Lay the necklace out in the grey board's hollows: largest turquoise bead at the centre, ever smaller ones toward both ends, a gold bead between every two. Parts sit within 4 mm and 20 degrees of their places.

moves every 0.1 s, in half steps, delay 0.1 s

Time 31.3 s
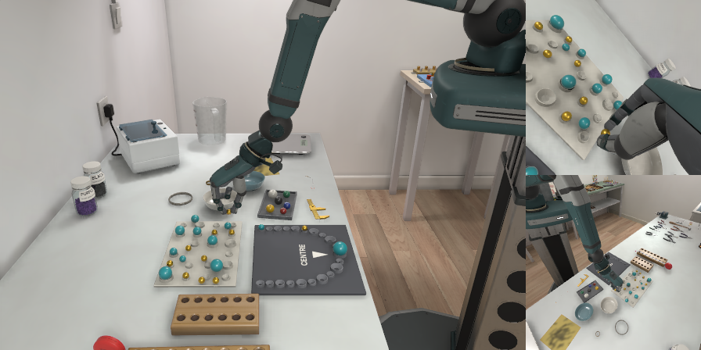C526 R477630470498600505401498488002t515533624i516557626m507544568e537496477

R548490483518470505500
R547494484519470507500
R545496485519470507500
R544498483519470507500
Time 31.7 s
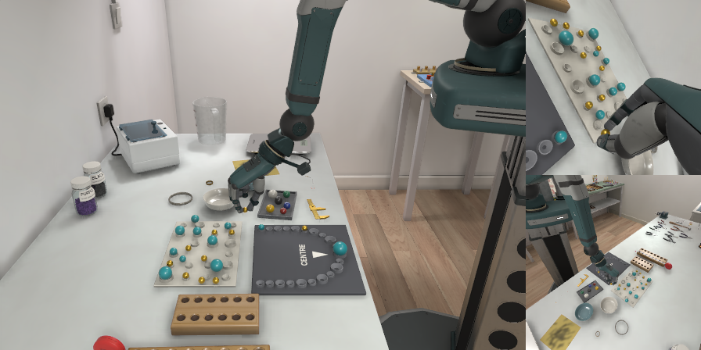C526 R487628467490598518406497465002t515533624i516557626m507543568e539491474

R544500483520470506500
R545500485520470506500
R545502485519472507500t501506498m500501499
R545504485519472507500
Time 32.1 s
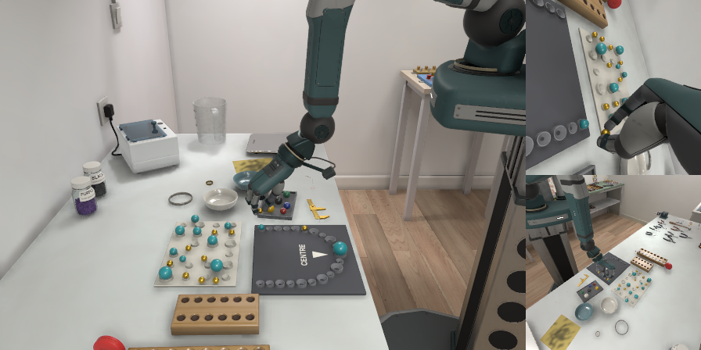C526 R496627464480594529417499445002t515533624i516557626m507544568e540489470

R548506485519472507500
R550508484520472508500
R548514485517472508500
R542522487514476507500
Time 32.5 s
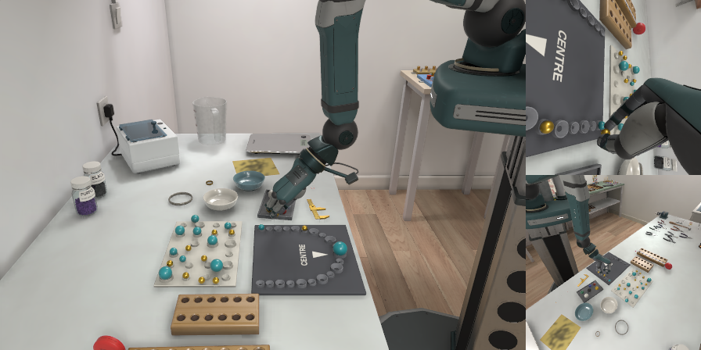C526 R506628461467587536431503428002t515534624i516558626m507544567e540491466

R528528491509484503500
R516530495504492502500
R508524497
R503514501
